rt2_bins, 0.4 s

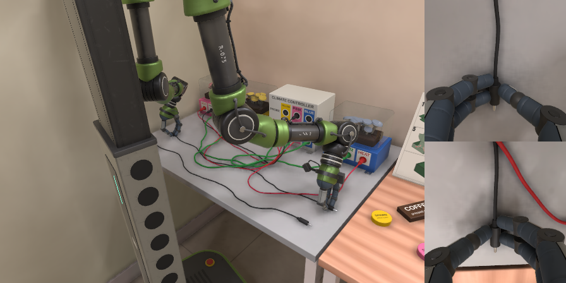R 376 -341 16, 4 -2 -100, 95 31 3, 5, tips 0 -12 144, 12 10 145, -12 11 146. L 192 447 16, 3 3 -100, -100 -3 -3, 6, tips 0 12 144, 12 -10 146, -12 -12 145. Base. Camera -267 -834 701, 41 77 -49, 86 -51 -10

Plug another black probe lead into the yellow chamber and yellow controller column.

0 137 131 154 127 122 139 255 128 128 128 128 128 128 128 128 128 136 130 152 128 128 121 254 128 128 128 128 128 128 128 128 128 128 128 128
